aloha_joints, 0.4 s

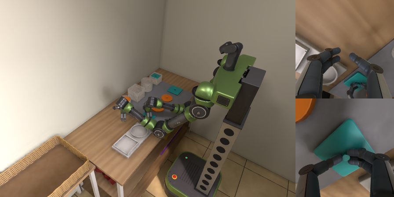R joints -42 26 86 -39 -98 -114, 535 96 819, 0 1 -100, -82 57 0, 10, tips 0 -13 128, 12 14 131, -12 14 131. L joints 13 30 91 37 -101 126, 643 285 885, 0 0 -100, 58 -82 0, 21, tips 0 20 145, 12 -18 146, -12 -18 146. Torso joints 529. Base. Camera -120 1135 2009, 42 -66 -63, -82 -57 5
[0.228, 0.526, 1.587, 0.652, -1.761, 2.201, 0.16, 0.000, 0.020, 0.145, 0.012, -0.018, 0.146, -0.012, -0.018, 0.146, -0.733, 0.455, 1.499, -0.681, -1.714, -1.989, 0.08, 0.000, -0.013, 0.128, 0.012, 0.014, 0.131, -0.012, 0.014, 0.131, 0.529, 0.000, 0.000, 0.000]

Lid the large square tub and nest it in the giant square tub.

[0.228, 0.526, 1.589, 0.652, -1.761, 2.202, 0.17, 0.000, 0.020, 0.145, 0.012, -0.019, 0.146, -0.012, -0.019, 0.146, -0.727, 0.458, 1.525, -0.681, -1.736, -2.012, 0.00, 0.000, -0.008, 0.126, 0.012, 0.006, 0.128, -0.012, 0.008, 0.129, 0.529, 0.000, 0.000, 0.000]
